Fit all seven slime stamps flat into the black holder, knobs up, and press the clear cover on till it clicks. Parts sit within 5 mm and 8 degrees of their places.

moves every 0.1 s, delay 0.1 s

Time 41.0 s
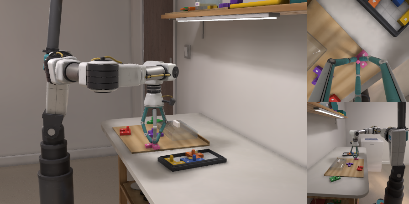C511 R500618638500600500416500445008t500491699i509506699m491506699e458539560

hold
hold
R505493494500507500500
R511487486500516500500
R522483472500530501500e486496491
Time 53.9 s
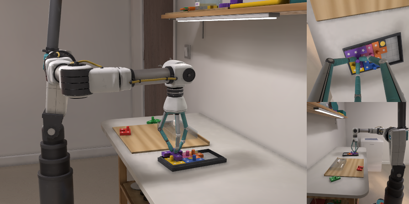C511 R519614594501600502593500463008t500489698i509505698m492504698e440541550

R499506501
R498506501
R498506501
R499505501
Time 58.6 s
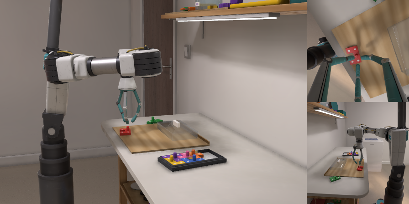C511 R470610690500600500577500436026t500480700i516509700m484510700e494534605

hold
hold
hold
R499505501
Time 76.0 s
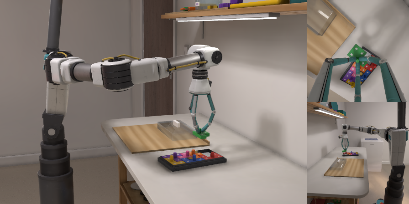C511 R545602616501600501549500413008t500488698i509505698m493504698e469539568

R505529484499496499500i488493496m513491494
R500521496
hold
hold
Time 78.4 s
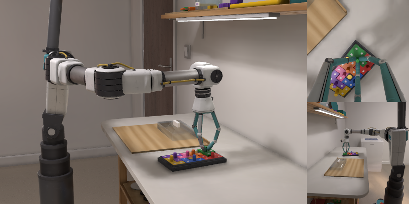C511 R548616607506600503556499417008t500488698i509505699m493504698e464545564

hold
hold
Rm513490493
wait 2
Rt500506499i494496498m507495497
Rt500501500i499500500m501500500
Rt500499500i501500500m499501500
Rt500498500i501501500m499501500
Rt500498500i502501500m498501500
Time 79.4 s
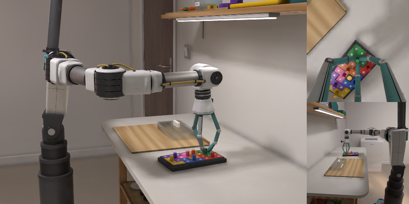C511 R549618607507600503556499417011t500486698i510506699m491505698e464545564

Rt500497500i502501500m498501500
Ri502501500m498501500
Rt500498500i505503500m495503500
Rt500498501m495503501
Rm495503501
Rm497502501
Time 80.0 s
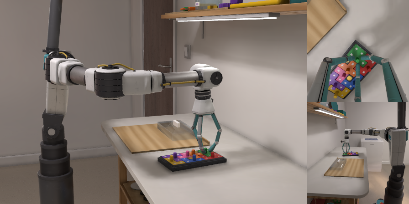C511 R549618607507600503556499417023t500482699i516509699m485508698e464545564

hold
Rt500499500
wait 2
R497488504499499498500t500501500i499499500m501499500
R495478510498496494500t500506499i493496498m507496498
R489474527495489485500t500501500i499500500m501500500
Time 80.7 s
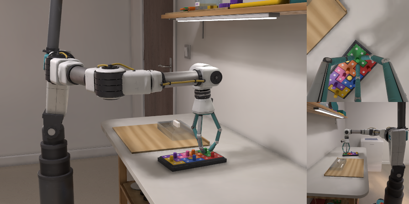C511 R548616607507600503556498417025t500481699i516509699m484509699e464545564

R483478544492482475500t500502499i497499499m503499499
R477483560491476471500t500498500i502501500m498501500
R475486568491473471500t500495501i505503501m495503501e487496491
R476488571491472478500t500492501i508505501m492504501
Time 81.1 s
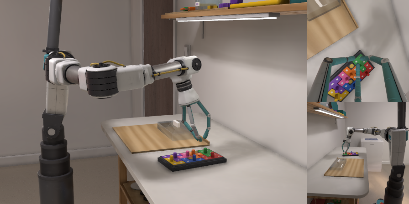C511 R545609622535594498568473432019t500483698i513508698m487508698e458543559

R478490571491471486500i507504501m493504501
R480490571492471494500
R481490570492471499500t500499500
R482489570492472504500
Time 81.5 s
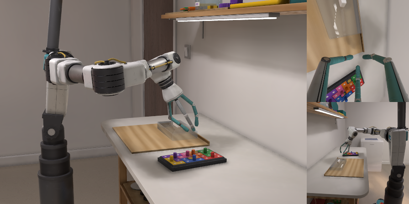C511 R539605646550587504581455462036t500475699i521512699m479512699e462542563

R483489570491471509500e543490542
R485490569490471518500
R486491569488471525500
R488493565488473529500
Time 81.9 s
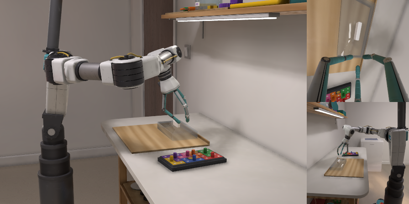C511 R532602670535593509593465497037t500475699i521512699m479512699e477539577

R490497559488476529500
R493506542492483522500
R495513525495490513500
R497513510498496506500
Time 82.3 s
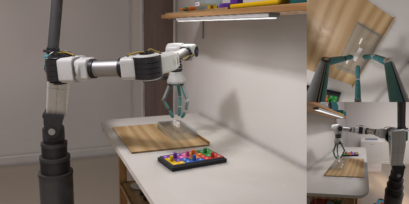C511 R527603689503600501597497525037t500475699i521512699m479512699e493537603

hold
hold
hold
hold
hold
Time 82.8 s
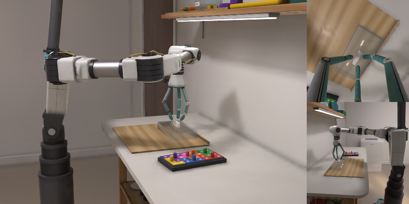C511 R527606690499600500596500528037t500475699i521512699m479512699e495539607

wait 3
R500506501500499499500
R501512501
R501517501
R500515501500499500500t500502500i498499500m502499500
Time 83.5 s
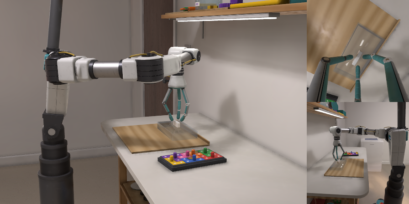C511 R527608690500600500596500528037t500475699i521512699m479512699e495540607

R499511501t500504499i495497499m505497499
R499506501t500516495i481489493m519489493
Rt500501500i499499500m501500500
Rt500510497i488493496m512493496
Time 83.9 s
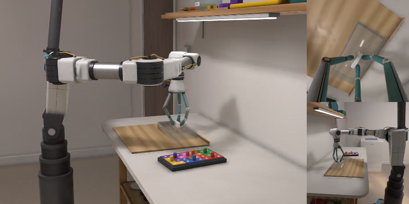C511 R527612690500600501596500529022t500481698i514508698m485508698e495542607

Rt500495503i508504504m492504504
Rt500495502i501500503m495502503
Rt500496501i504501502m496501502
Rt500516495i480488492m521488492
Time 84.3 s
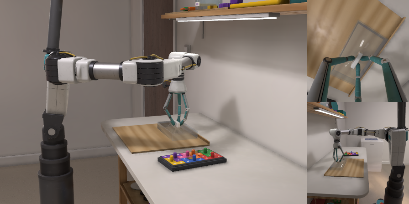C511 R527613690500600501596500529024t500480699i515509699m484509699e495542607

Rt500534486i461477478m541476478
Rt500497501i500500501m497501501
Rt500513496i491490496m507491497
Rt500528489i474480485m524480486
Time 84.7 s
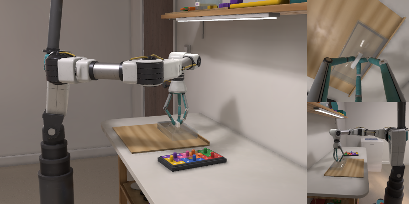C511 R527613690500600500596500529008t500484698i505506696m495506696e495542607

Rt500537482i464474475m536474476
Rt500534484i469476479m531476480
Rt500531487i471476482m529477482
Rt500530488i473476483m527476483
Rt500529488i474476483m526476483
Rt500529489i475476484m525477485
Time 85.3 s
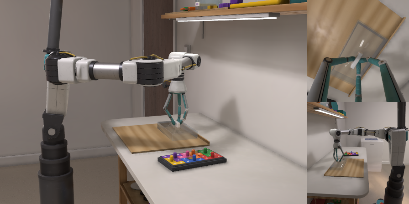C511 R527613690500600501596500529006t500484697i504505697m496505696e495542607

Rt500528489i477476485m523477485
R499492500i478477485m522477486
R499480498499502500500t500527489i479477486m520478487
R500471484500508500500t500527490i481478487m519479488
R502471461500518500500t500526490m518479488
R504477439500526500500t500527490i482478488e477490451
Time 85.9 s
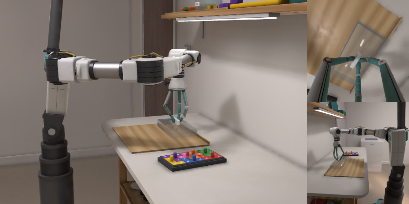C511 R527608689500600500596500527006t500483698i504504697m496504696e495540606

R505484427500531500500
R505489425500533500500i483478488m517479489
R505493424500534500500
R506493425499534500500i484478489m516479490
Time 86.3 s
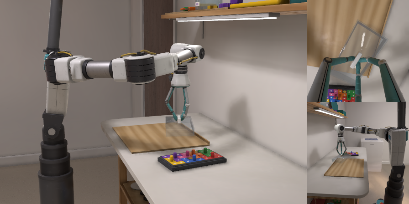C511 R529602666500600501600500493006t500483698i504504697m496504696e486537588

R505494424499534500500
R505494425499534500500t500527490i485479490m514480490
R505495424500534499500t500526490i486479490m513480490e462500463
R505496424500534499500t500525491i488479491m511480492e463500467
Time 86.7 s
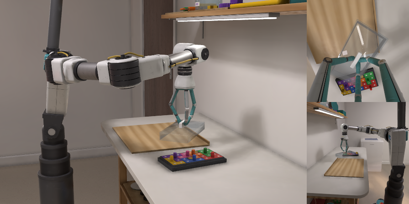C511 R532601639501600500589500453006t500483698i504504697m496504697e473538572

R505497424500534500500i489480491m510481492e466500472
R505500426500533500500t500525491i490480492
R505503428500532500500t500525491m509482493
R503510441500526500500i491481493m508482493
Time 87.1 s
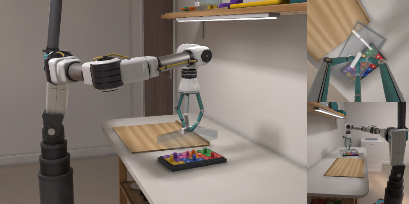C511 R534600612501600501562500422007t500482698i505503697m495503697e460538561

R501519462499517500500
R500520484499508500500t500524491
R500513497
Ri492482492m507482493
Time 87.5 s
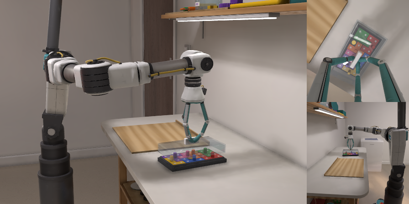C511 R535606596501600500542500409007t500482698i505503697m495503697e454540557

Rm508482493
Rt500525491i491481492
R499498501t500526490m509481492
Rt500527490i490480492
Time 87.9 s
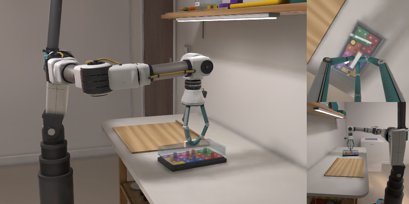C511 R535608596501600500541500409007t500482698i505503697m495502697e454541557

R500499500
R501501500500499501500m510481492
R500503500
R499505501
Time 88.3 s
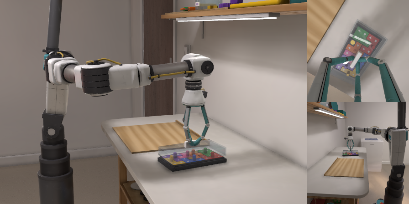C511 R536608596500600500542500409007t500482698i505503697m495502697e454541557

R499505501m509481493
R498505501
R499505501
R499505501i491481493
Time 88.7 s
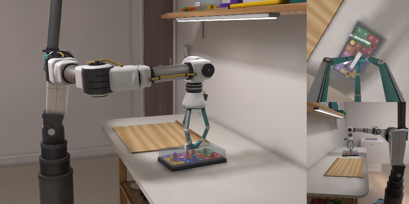C511 R536610596500600500542500409007t500482698i505503697m495502697e455541557

R499508501
R499510501
R499512500
R499514500t500524492i478487488m522487488
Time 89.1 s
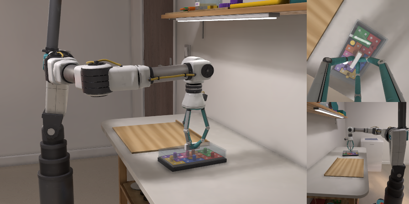C511 R536611596501600500542500409007t500482698i504503697m495503697e455542557

R499516500t500525492i477486488m523487488
R499517500
R499519500t500526491i475483486m525484486
R500521499t500526490i474482485m526483485
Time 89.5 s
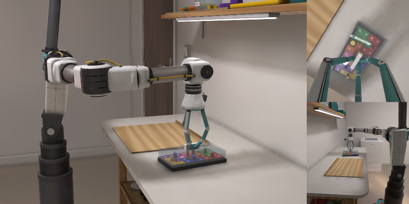C511 R536612596501600501542500409006t500484697i503505696m496505696e455542557

R500499499t500527491m527482485
Rt500526491
hold
hold
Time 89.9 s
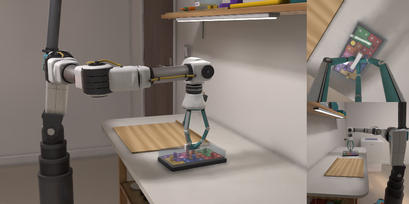C511 R536611596500600501542501409006t500484697i503505696m495505696e455542558

R500501499
hold
R500500499t500528490i473481484m528482484
R500496499i472481483
R500494499
